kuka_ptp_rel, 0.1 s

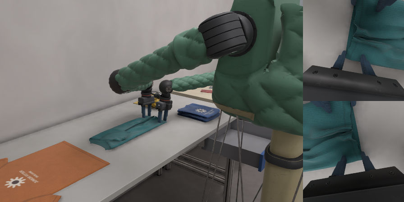R joints 42 47 -70 109 53 -79 59, 653 -193 820, 7 8 -99, 1 -100 -8, 45. L joints 65 2 -92 66 70 -82 -114, 781 -193 820, -7 7 -100, 0 100 7, 44. Torso joints 839. Base. Camera -353 1113 1473, 61 -73 -31, -77 -64 0

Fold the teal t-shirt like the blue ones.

R: PTP_REL {A1 0.00, A2 -0.10, A3 0.00, A4 -0.20, A5 -0.01, A6 0.05, A7 -0.10}
R: GRIP(43.5)
L: PTP_REL {A1 -0.09, A2 0.02, A3 -0.04, A4 0.04, A5 -0.07, A6 0.06, A7 0.05}
